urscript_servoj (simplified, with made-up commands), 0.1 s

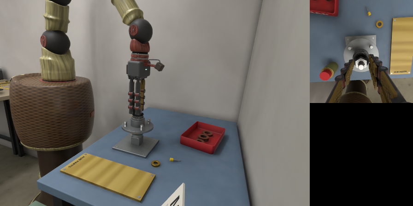R joints 33 14 30 97 0 38 170, 479 -291 167, 0 0 -100, -39 -92 0, 41. Torso joints 288. Base. Camera 522 -939 378, 3 96 -28, 100 -2 6
servoj([0.5779, 0.2516, 0.5298, 1.6930, 0.0008, 0.6665, 2.9634])
rq_move(177)
set_torso([0.288])
set_base([0.000, 0.000, 0.0000])

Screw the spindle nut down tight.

servoj([0.5774, 0.2497, 0.5293, 1.6941, 0.0009, 0.6681, 2.9467])
rq_move(174)
set_base([0.000, 0.000, 0.0002])
